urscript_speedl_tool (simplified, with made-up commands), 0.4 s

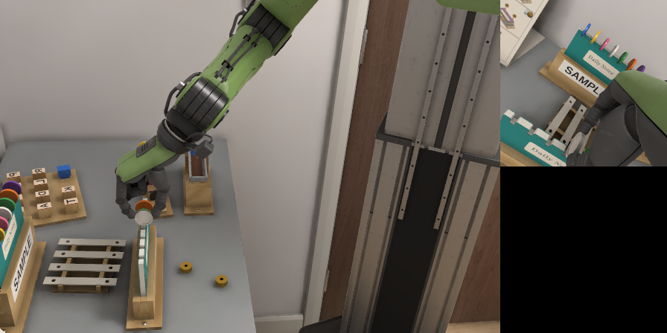R -156 622 808, 1 100 0, -99 1 -13, 15, tips 16 26 124, 16 66 125, 7 45 63, -10 43 56. Base. Camera 787, 3 54 84, 100 -5 0

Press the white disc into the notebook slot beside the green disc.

speedl(in_tool([-0.002, 0.002, 0.008, 0.00, 0.00, 0.00]), a=5)
rq_move(254)
set_thumb([0.000, 0.000, 0.000])
set_index([0.000, 0.000, 0.000])
set_middle([0.000, 0.000, 0.000])
set_ring([0.000, 0.000, 0.000])
set_base([0.000, 0.000, 0.000])
